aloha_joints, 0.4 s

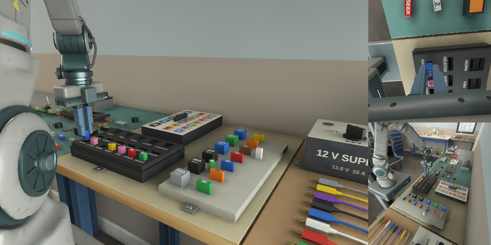R joints -37 16 7 121 -4 44 136, 356 273 68, 0 -2 -100, 100 1 0, 11. Torso joints 475. Base. Camera -12 -294 275, 79 54 -29, 57 -82 0
[-0.639, 0.275, 0.127, 2.116, -0.067, 0.768, 2.374, 0.10, 0.475, 0.000, 0.000, 0.000]

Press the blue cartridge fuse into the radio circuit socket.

[-0.639, 0.281, 0.127, 2.119, -0.068, 0.759, 2.373, 0.00, 0.475, 0.000, 0.000, 0.000]
